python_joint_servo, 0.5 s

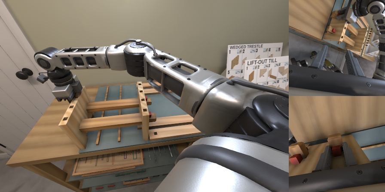R joints 92 10 -94 56 93 -89 -10, 557 -61 121, 0 -2 -100, 84 -55 1, 28. L joints 97 61 -71 103 -57 77 -149, 436 162 326, 13 -68 -72, -33 -72 62, 44. Torso joints 458. Base. Camera 103 -56 461, 57 -51 -64, -66 -75 0
right.servo_j([1.602, 0.168, -1.646, 0.985, 1.623, -1.547, -0.176])
right.gripper.move(0.028)
left.servo_j([1.689, 1.064, -1.231, 1.797, -0.990, 1.341, -2.604])
left.gripper.move(0.044)
torso.move(0.458)
base.move(0.000, 0.000, 0.000)

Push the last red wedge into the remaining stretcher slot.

right.servo_j([1.706, 0.155, -1.650, 0.963, 1.699, -1.616, -0.186])
left.servo_j([1.697, 1.059, -1.228, 1.790, -0.986, 1.349, -2.600])
torso.move(0.455)
